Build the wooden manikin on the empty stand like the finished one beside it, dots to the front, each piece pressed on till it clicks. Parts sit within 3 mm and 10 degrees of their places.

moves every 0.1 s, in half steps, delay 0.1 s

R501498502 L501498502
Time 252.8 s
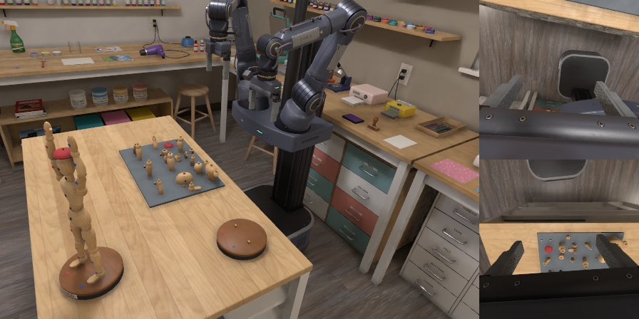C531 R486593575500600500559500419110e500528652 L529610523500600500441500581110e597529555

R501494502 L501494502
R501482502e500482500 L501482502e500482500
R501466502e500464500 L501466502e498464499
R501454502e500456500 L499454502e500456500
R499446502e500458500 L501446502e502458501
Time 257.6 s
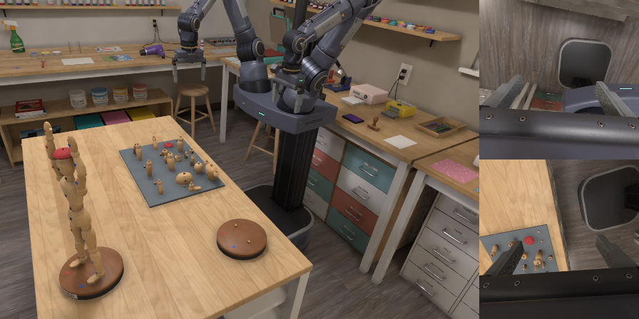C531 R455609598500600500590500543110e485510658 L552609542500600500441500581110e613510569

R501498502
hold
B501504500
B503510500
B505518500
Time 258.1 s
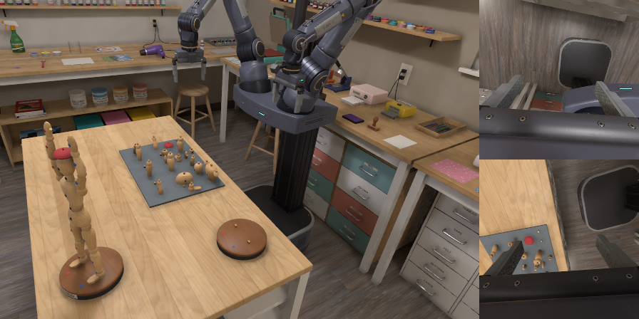C531 R456609598500600500590500543110e486510658 L552609542500600500441500581110e614510568

L503500497 B508525500
B510532501
B511537501
B513543501
B515548500
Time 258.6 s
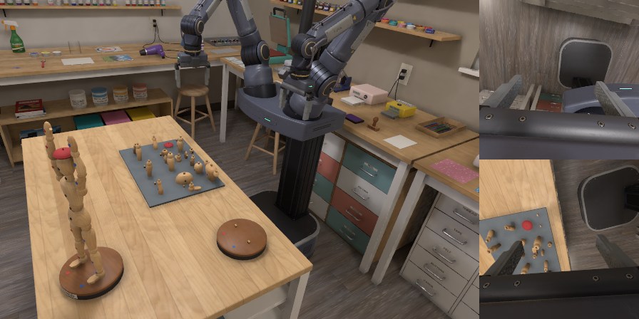C531 R462609581500600500590500543110e491510643 L558609525500600500441500581110e619510554

B516553500
B517558501
B518562501
B519564501
B520567501
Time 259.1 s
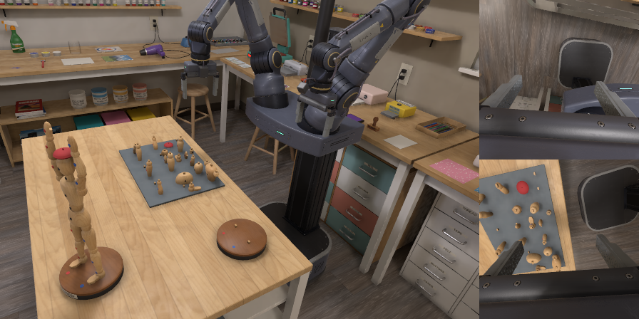C531 R473609550500600500590500543110e501510614 L570609494500600500441500581110e630510524

B521568501
B520566501
B521568501
B520565501
B520565501
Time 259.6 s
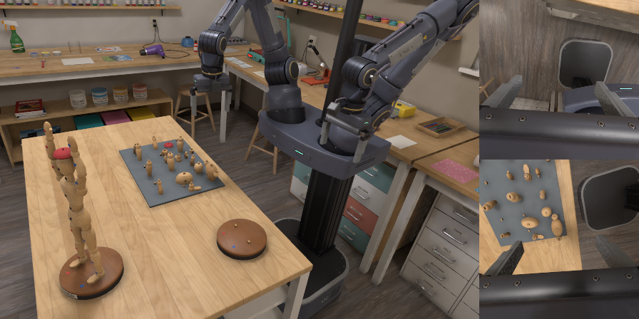C531 R486609513500600500590500543110e514510577 L583609457500600500440500580110e643510488

B518560501
B517557500
B516555500
B515549501
B513543501
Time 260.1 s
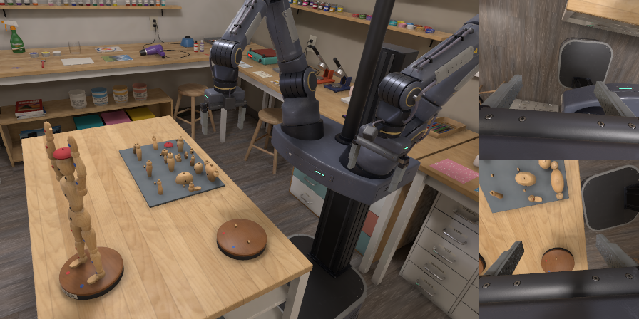C531 R497609481500600501590500544110e526510544 L595609426500600500440500580110e655510456

B511538500
B510532500
B507524501
B505517501
B503510500
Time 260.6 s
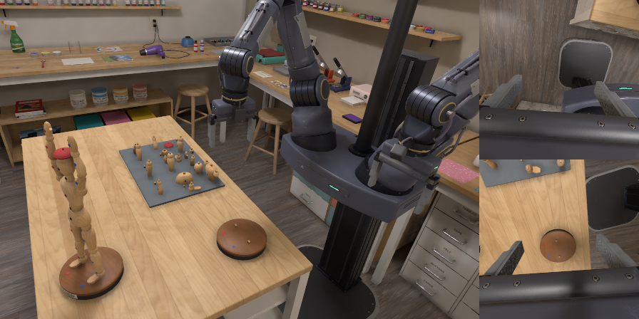C531 R504609463500600501590500544110e532510525 L601609408500600500440500580110e662510437

hold
hold
hold
hold
hold
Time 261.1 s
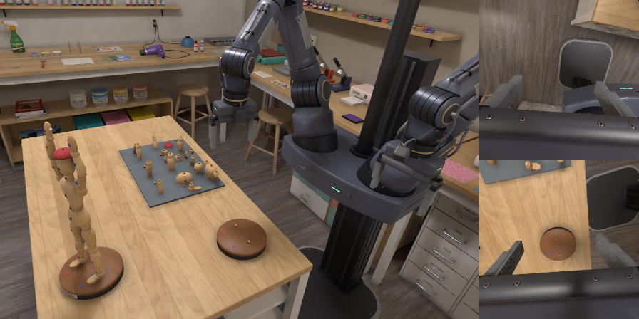C531 R504609462500600500590500544110e533510522 L601609407500600500440500580110e663510434

R496492505500494500460
R488488513500488500460
R473498522500478500460
R463514529500468500500
R460524532500466500460
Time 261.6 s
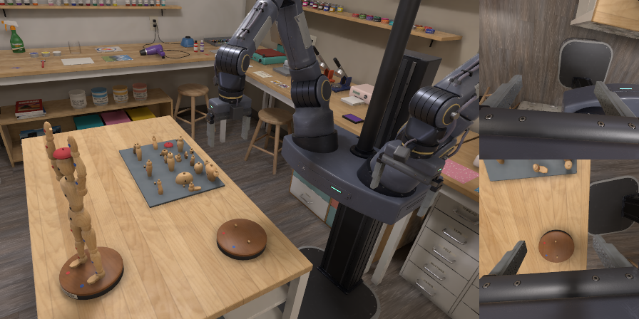C531 R500609465500600501583499555093e533510524 L602609407500600500440500580110e662510434

R462526531499464502460
R465528530499462502461
R468530526500464500500
R468532526500464500500
R470530525498464499500
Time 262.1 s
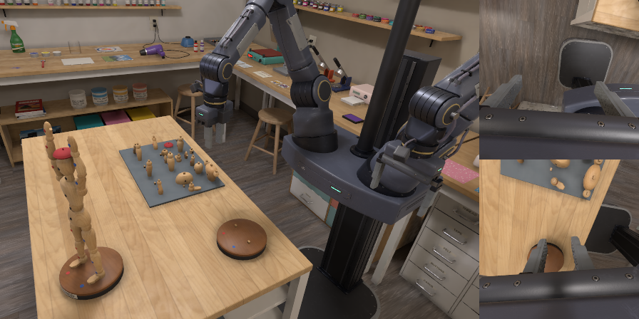C531 R489617473500600501560499580033e527513525 L601609407500600500440500580110e662510434

R470530525500462500500
R470532525499462502500
R473534524499464502500
R473536522500464500500
R473536522500464500500
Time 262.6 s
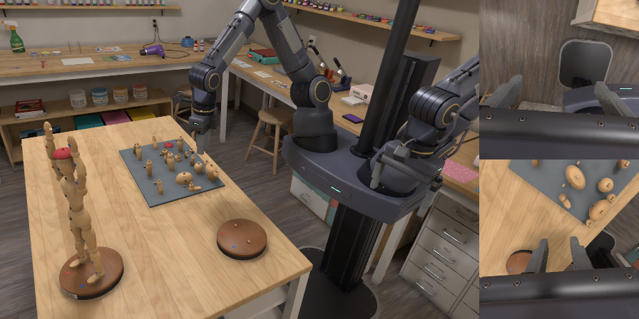C531 R481626479500600500528500596033e520518526 L601609407500600500440500580110e662510434

R475538522500464500500
R478540521500464500500
R478546519498462501500
R481550516498464501500
R486552515500466500500
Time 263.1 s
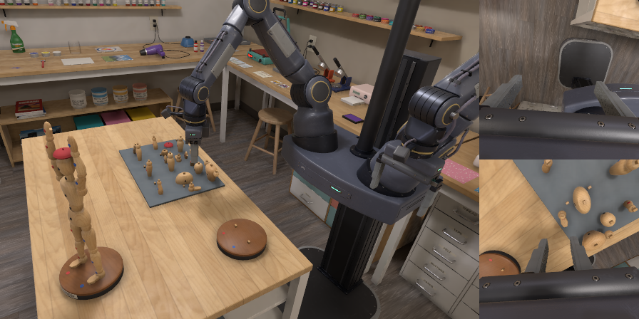C531 R474638485500600500493500600033e512524527 L601609407500600500440500580110e662510434

R492544508500474500500
R496530505500482500500
R499514502
R502504501499498502500
hold
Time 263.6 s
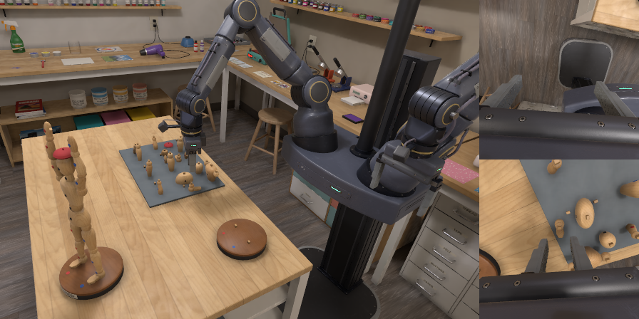C531 R472647486500600500475500597033e506531527 L601609407500600500440500580110e663510434

R502498501500500500500
hold
hold
R501510502
R501524502
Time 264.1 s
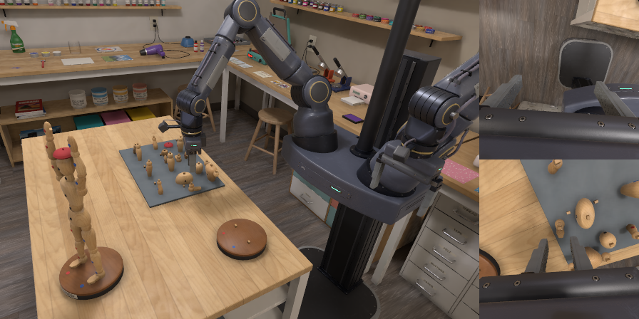C531 R472647486500600500475500597033e506531527 L601609407500600500440500580110e663510434

R498544501
R498562501
R499570502
R501570502
R502552501
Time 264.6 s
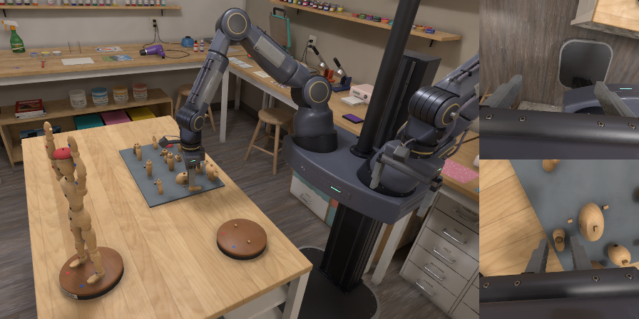C531 R471663486501600500475500597033e499539523 L601609407500600500440500580110e662510434

R502534501
R502516501
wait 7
R502498501500500500467
hold
hold
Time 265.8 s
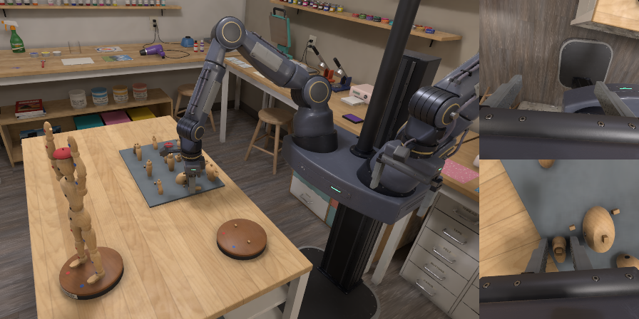C531 R471669486500600500475500597033e496545520 L601609407500600500440500580110e663510434

hold
hold
hold
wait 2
R502488501
R502476501500502500500
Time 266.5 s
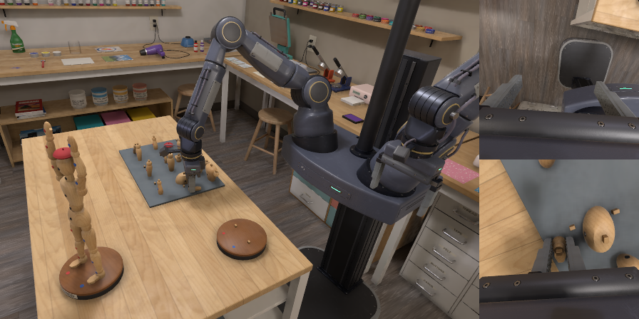C531 R471669486500600500475500597020e496545520 L601609407500600500440500580110e663510434

R502462499500508500500
R503456497500518500500
R508458492502526501500
R512466487500534500500
R515472483500536500500
